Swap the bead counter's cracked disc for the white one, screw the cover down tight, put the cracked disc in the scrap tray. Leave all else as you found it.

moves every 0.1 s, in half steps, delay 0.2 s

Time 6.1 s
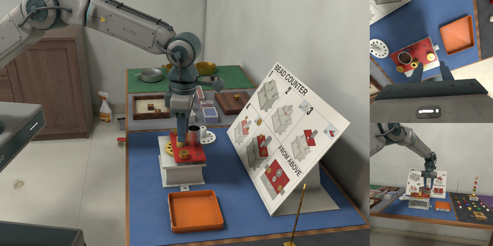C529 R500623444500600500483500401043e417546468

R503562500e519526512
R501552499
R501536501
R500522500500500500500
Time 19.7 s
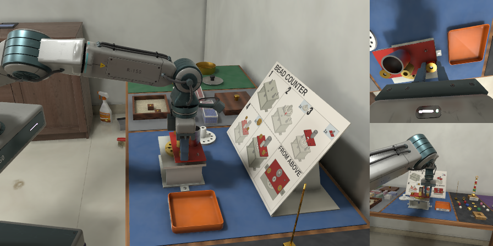C529 R501637444499600500505500400026e415563434

hold
hold
R500504500500508500500
R499502501500546500500
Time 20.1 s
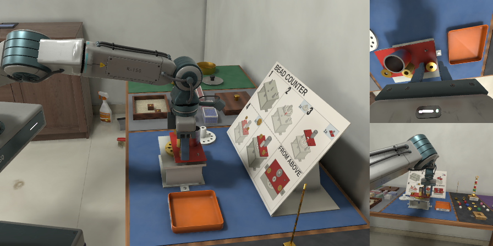C529 R501636444499600500504500400037e415564433

R500502500500586500500
R500500500500610500500
R500498500500616500500
R499500501500616500500e502488514
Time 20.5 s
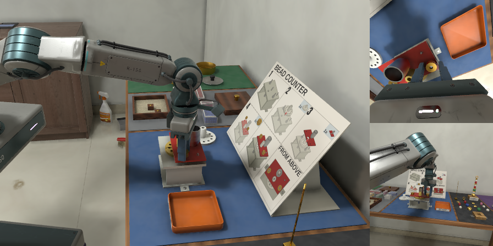C529 R501637444500600500457500410037e415561435

R500500500500616500500
R500500500500616500500
R500500500500616500500
R500500500500614500500
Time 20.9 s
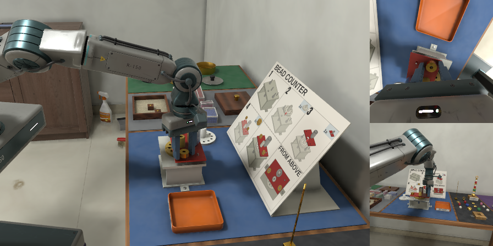C529 R501637444499600500402499480037e415559439

R500500500500614500500
R500500500500616500500
R499500501500616500500
R500500500500616500500e502490517
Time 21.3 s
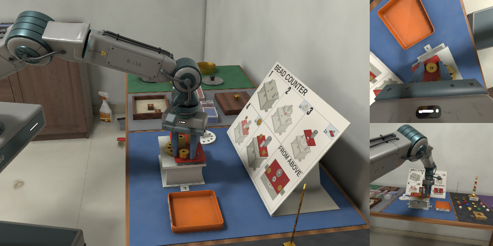C529 R501637444499600500418499557037e416555443

R500500500500616500500
R500500500500616500500
R499500501500614500500
R500500500500614500500
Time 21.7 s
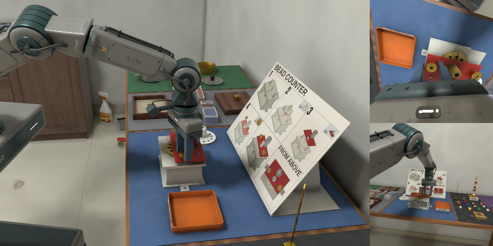C529 R501637444499600500475500597037e417553448

R500500500500616500500
R500500500500616500500
R500500500500616500500
R500500500500616500500e503496519
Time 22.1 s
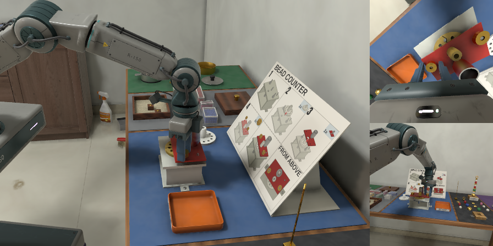C529 R501637444499600500553500585037e417551453

R500500500500616500500
R499500499500614500500
R500500500500614500500
R500500500500616500500
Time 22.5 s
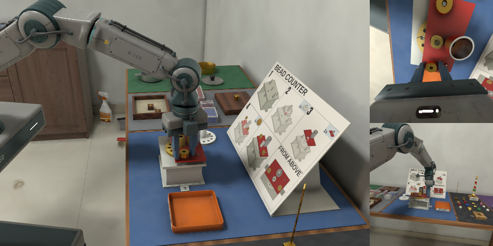C529 R501637444499600500598501520037e418551457

R500500500500616500500
R500500500500616500500
R500500500500616500500
R500500500500616500500
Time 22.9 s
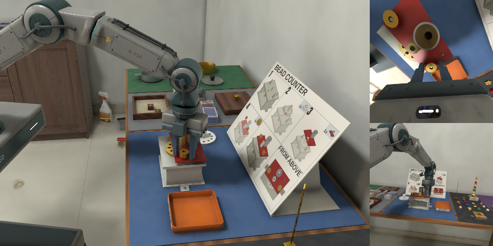C529 R501637444499600501576501435037e420551463

R499500501500614500500
R499500501499614501500e503502521
R499502499499608501500
R500502497500570500500
